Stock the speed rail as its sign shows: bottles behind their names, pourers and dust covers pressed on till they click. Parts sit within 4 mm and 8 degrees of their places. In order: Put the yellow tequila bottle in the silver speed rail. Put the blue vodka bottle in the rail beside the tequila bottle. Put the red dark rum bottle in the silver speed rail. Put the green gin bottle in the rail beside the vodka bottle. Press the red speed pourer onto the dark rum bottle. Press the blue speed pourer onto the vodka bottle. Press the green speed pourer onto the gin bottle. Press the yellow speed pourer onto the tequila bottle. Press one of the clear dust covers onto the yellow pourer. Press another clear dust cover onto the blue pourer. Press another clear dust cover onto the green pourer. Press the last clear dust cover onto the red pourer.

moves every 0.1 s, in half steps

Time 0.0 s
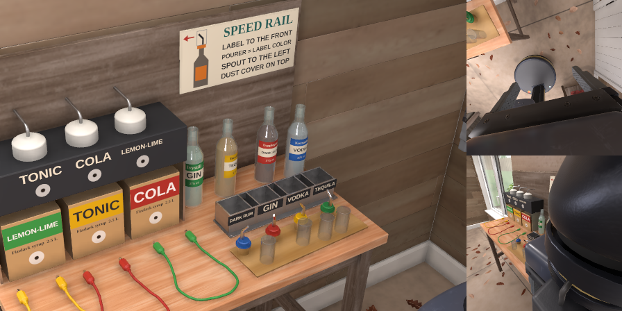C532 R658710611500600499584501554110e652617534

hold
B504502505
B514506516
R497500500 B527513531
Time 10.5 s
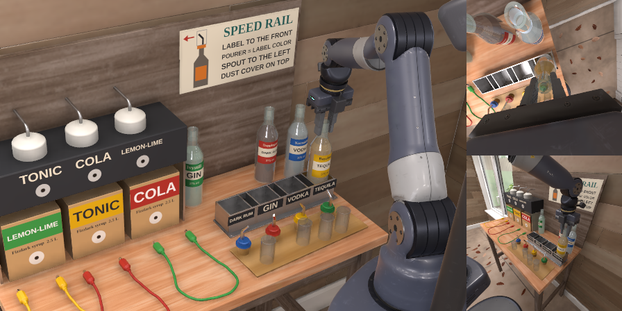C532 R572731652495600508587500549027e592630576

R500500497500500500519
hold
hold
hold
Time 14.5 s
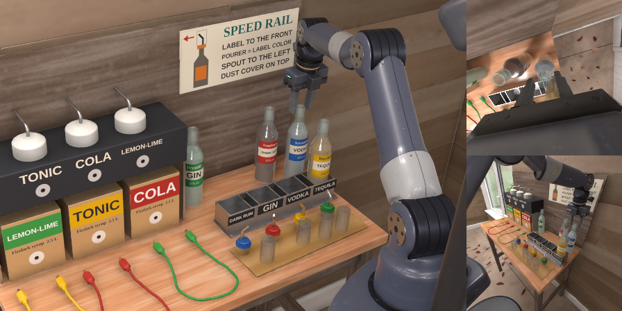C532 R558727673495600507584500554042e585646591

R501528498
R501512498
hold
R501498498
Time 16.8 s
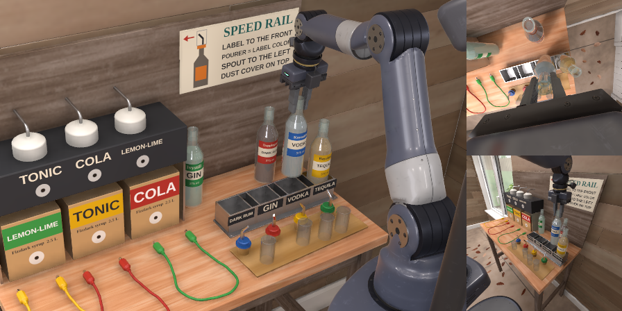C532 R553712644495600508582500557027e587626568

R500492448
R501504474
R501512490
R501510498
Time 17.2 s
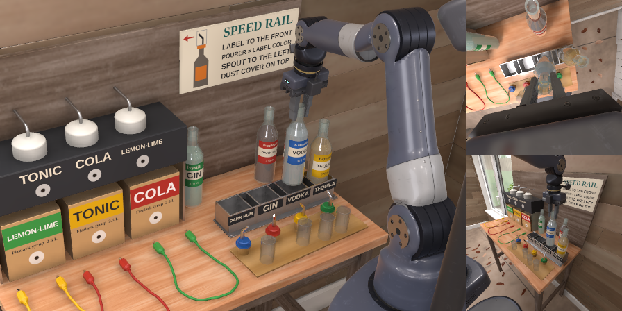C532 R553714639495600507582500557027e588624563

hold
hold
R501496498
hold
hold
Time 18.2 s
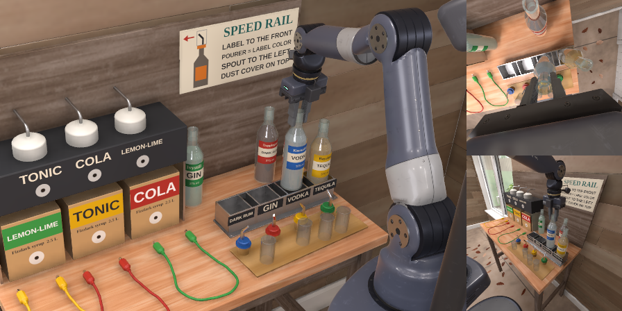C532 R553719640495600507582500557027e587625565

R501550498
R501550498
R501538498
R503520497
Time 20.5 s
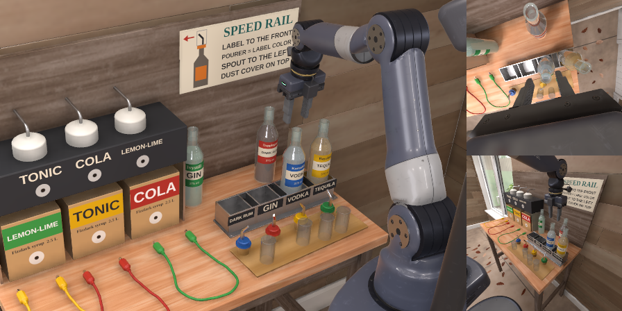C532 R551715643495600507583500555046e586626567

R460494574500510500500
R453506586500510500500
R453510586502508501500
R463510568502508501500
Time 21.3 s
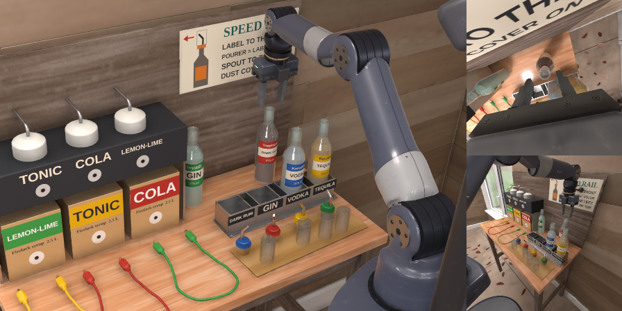C532 R537719668496600508588500547049e575645588

R501504498500502500500
hold
hold
R501498498
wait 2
R500512500
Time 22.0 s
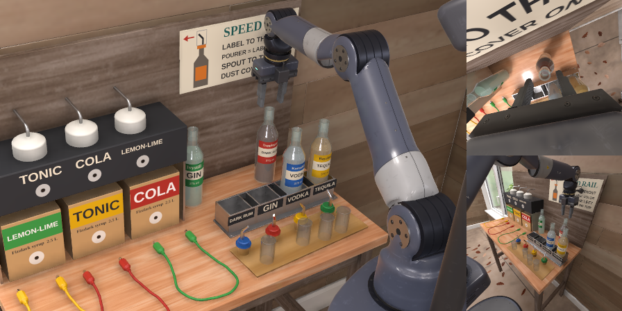C532 R537720668496600508589500546049e575646588

R502528501500500500495
R502544501
R500552500500500500494
R501542498
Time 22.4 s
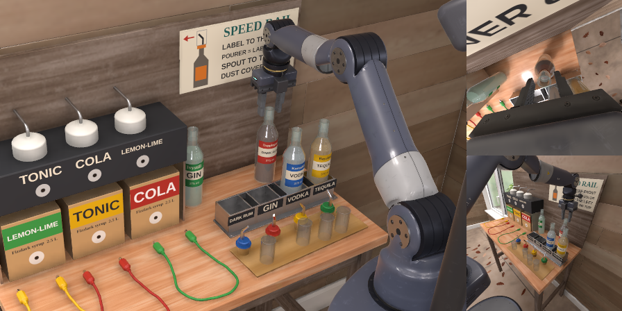C532 R537729668496600507589500546042e574648590

R501526498
R501512498
hold
hold
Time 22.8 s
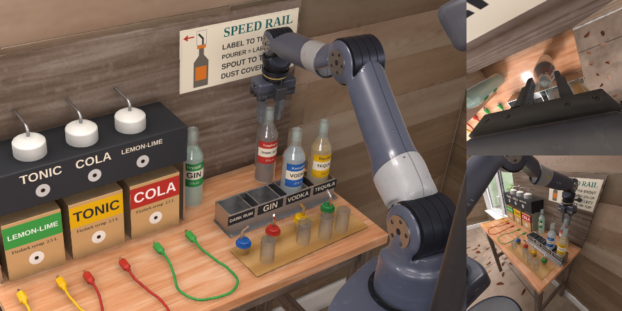C532 R537732668496600507589500546042e574649591

R501498498500500500460
R501498498500500500460
R501498498502500501462
hold
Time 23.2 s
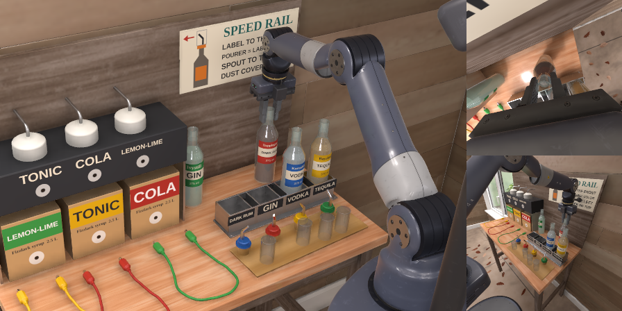C532 R537732668496600507589500546027e574649590

hold
R501498498500500500500
hold
hold
R501480498
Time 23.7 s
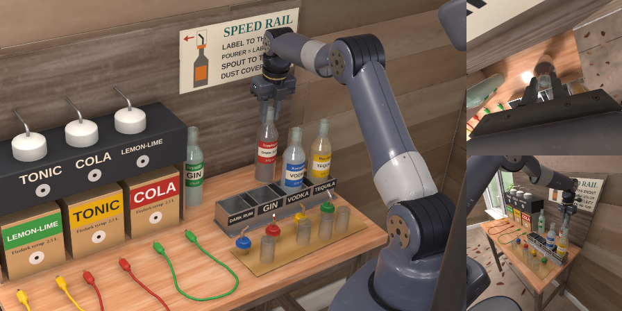C532 R537732668496600508589500546027e574649590

R501460496
R500434494502498501500
R496418483502496501500
R484424460502494501500
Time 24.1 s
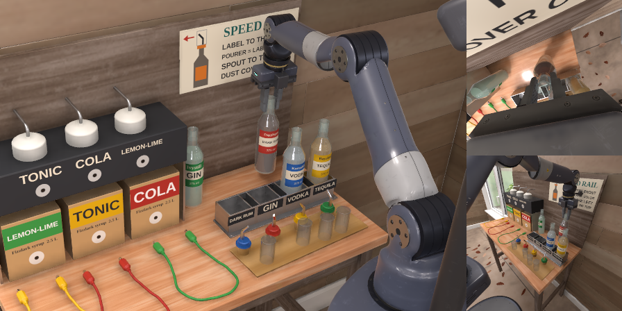C532 R536721667496600507588500548027e575645587

R472448434500492500500
R462468409500492500500
R454480390500492500500
R451482382500490500500
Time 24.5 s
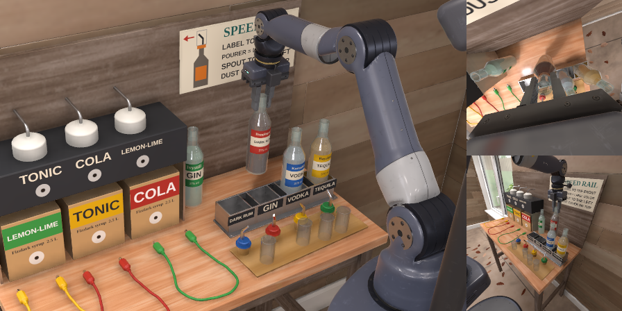C532 R530714652495600508585500552027e575634574

R452484383500490500500
R453484386500490500500
R456484391500492500500
R463488414500494500500
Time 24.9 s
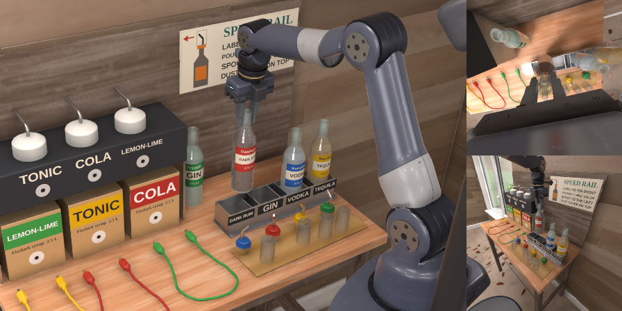C532 R518711623495600508581500559027e575626559

R477494438500496500500
R489504470
R498512490500498500500
R501510498
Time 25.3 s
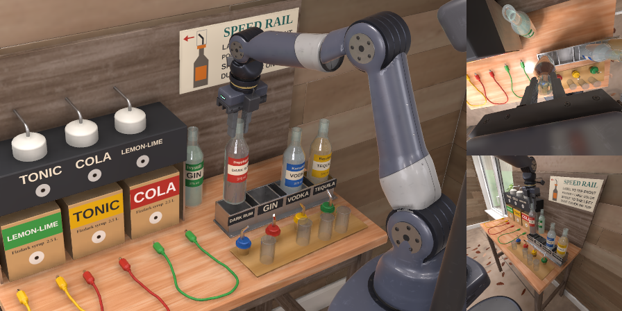C532 R515713615495600507580500561027e575624555

R501502498
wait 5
R503494500
hold
R504494501
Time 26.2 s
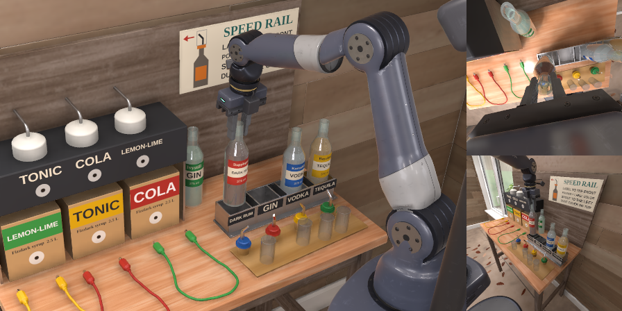C532 R515714615495600507579500561027e574624555

hold
hold
hold
R503506500
R504520501
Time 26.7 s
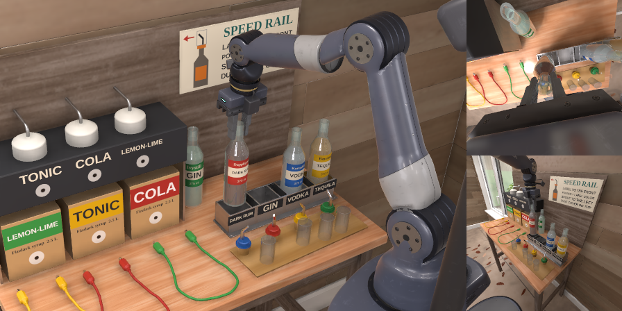C532 R515715615495600507579500561027e574624555

R504534501
R503542500
R501550498
R501550498
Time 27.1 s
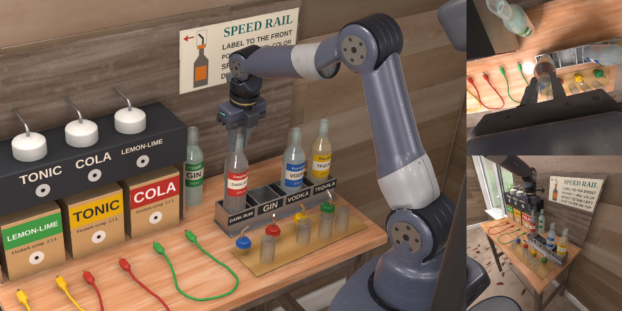C532 R515725616495600508579500561027e572626558

R501538498
R504522498
hold
hold
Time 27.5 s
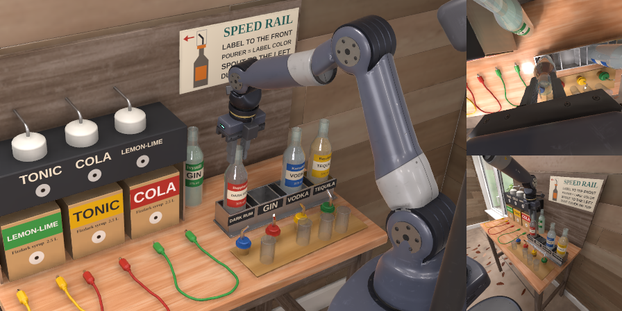C532 R516731616495600507579500561027e570628560

R501496498
hold
R501500498500500500519
hold
hold
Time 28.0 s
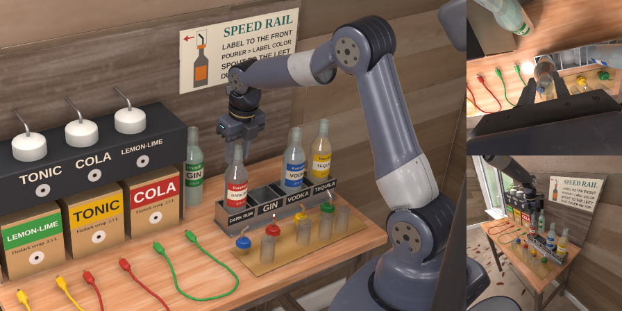C532 R516731615495600507579500561040e570628560

hold
hold
hold
R503484500
R503466500500498500500
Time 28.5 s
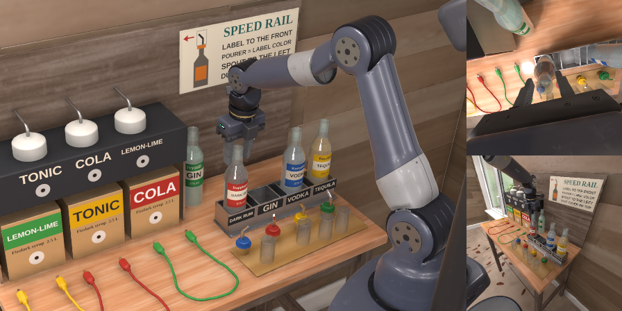C532 R516730615495600507579500561046e570628560

R500442500500494500500
R497428503502486501500
R485434511505474504500
R471454525505462507503
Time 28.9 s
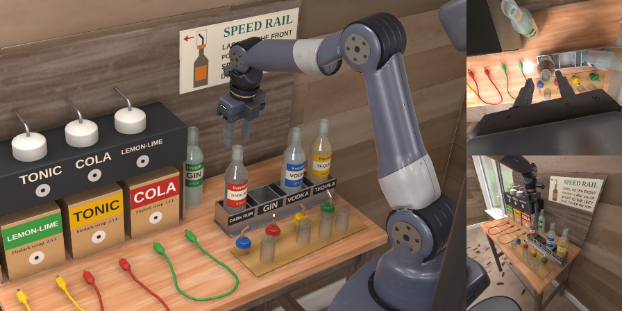C532 R514717617492599508572500569046e573625557

R447478544506452508500
R428496560508446509500
R417506566507444511500
R417508566505446512500
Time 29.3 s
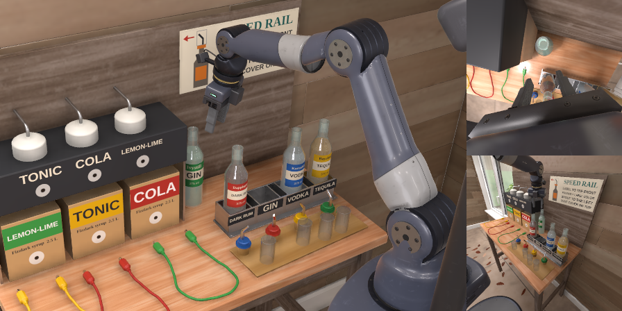C532 R499715628482598507540500592049e566633565

R433510554505454510500
R452510538503466508500
R473512519502480507500
R492516506502490504500
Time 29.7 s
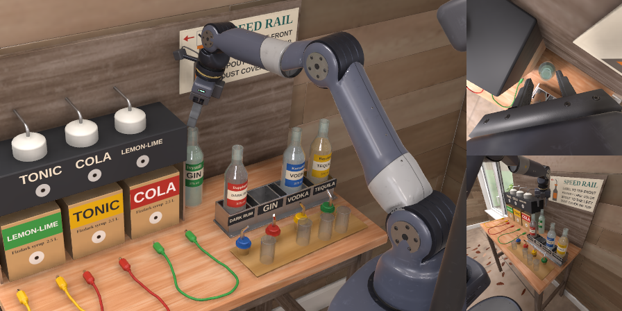C532 R487718637475597503515500599049e559643574

R500510500
hold
R503500500500500500500
hold
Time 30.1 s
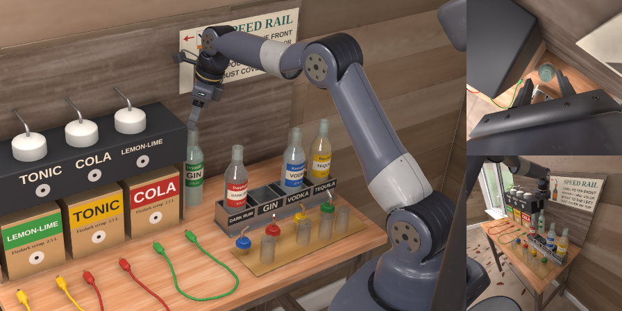C532 R487719637474597503513500599049e559643574

hold
R501498498
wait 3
R500512500
R500528500500500500495
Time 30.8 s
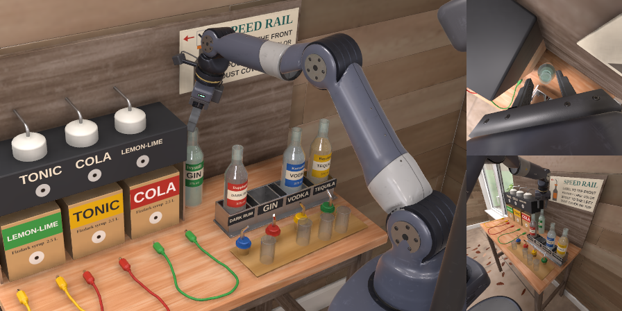C532 R487721637474597503513500599048e559644575

R500544500
R503550500
R503542500
R503524500
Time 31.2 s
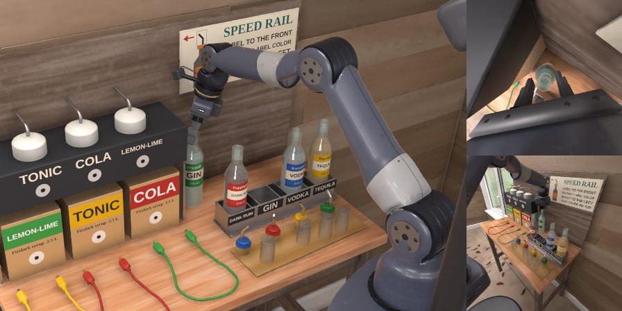C532 R487731637475597503513500599044e557646576

R501512498
hold
hold
R501498498500500500460
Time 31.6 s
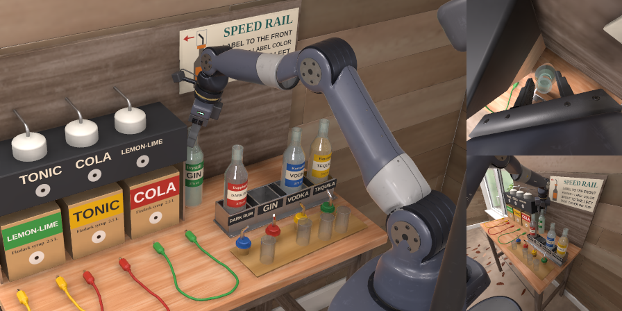C532 R487732637474597503513500599043e557647577

R503498500500500500460
R503498500500500500461
hold
hold
hold
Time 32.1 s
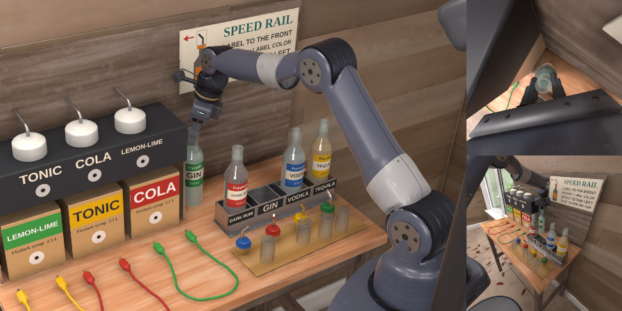C532 R487732637474597503513500599027e557647577

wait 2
R501484498
R501466498
R504438498502496501500
R513420498502492501500
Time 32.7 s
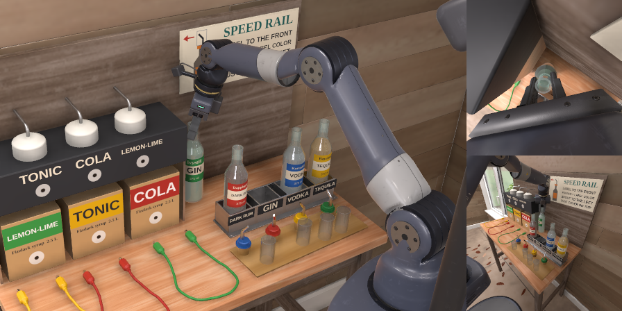C532 R487726637475597503512500599027e558645576

R531426495502490501500
R552442492502486501500
R581464488500484500500
R605474485500482500500
